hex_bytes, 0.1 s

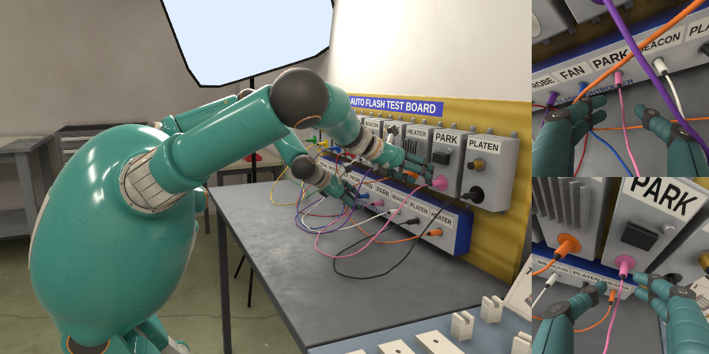R 378 243 899, 83 52 21, 44 -36 -82, 36, tips 0 -27 145, 12 25 146, -12 27 147. L 280 373 1111, 75 56 35, 17 34 -92, 37, tips 0 27 146, 12 -26 147, -12 -27 146. Base. Camera 462, 0 25 97, 100 2 0

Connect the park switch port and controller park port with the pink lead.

7D87F876B800800800B528008008008008008008008008007A67D5723800800800B58800800800800800800800800800800800800
